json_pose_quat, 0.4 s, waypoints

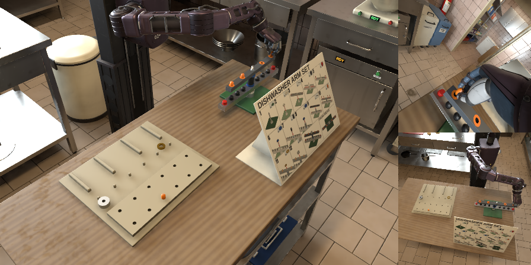R 559 187 153, 7 1 -100, 99 13 7, 5, tips 13 30 104, 20 50 105, 5 47 105, -9 36 47, -18 35 43. Base. Camera 957 -1120 913, -36 64 -68, 86 51 1
{"arm": {"position": [0.559, 0.187, 0.153], "rotation": [0.022, 0.660, 0.750, 0.028], "gripper": 0.005, "thumb": [0.013, 0.030, 0.104], "index": [0.020, 0.050, 0.105], "middle": [0.005, 0.047, 0.105], "ring": [-0.009, 0.036, 0.047], "little": [-0.018, 0.035, 0.043]}, "base": [0.000, 0.000, 0.000]}

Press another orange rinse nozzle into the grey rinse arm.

{"arm": {"position": [0.559, 0.186, 0.165], "rotation": [0.009, 0.660, 0.750, 0.044], "gripper": 0.000, "thumb": [0.015, 0.043, 0.100], "index": [0.018, 0.040, 0.101], "middle": [0.005, 0.044, 0.103], "ring": [-0.009, 0.035, 0.047], "little": [-0.018, 0.035, 0.042]}}
